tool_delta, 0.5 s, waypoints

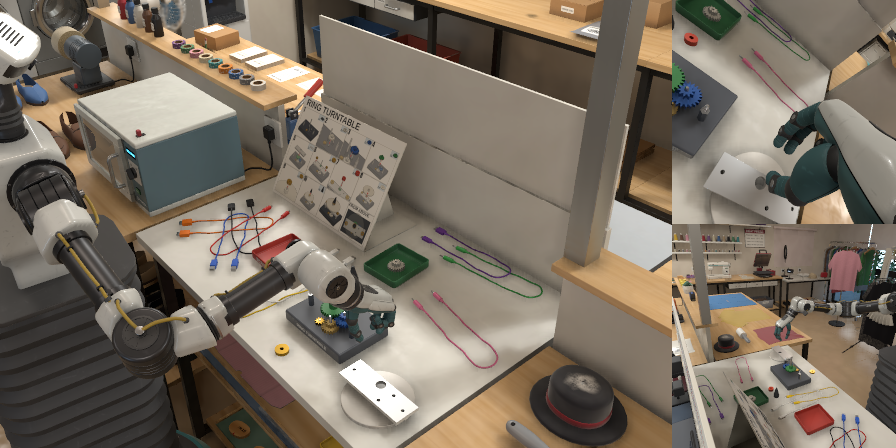R 20 948 1055, 0 100 0, 78 0 63, 27, tips 15 25 124, 24 67 125, 6 67 125, -10 40 66, -21 39 59. Camera 1955, -2 55 83, 100 5 0

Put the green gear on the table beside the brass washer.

R605532478501500498486t500507499i500497500m500496500r500500499l501501499
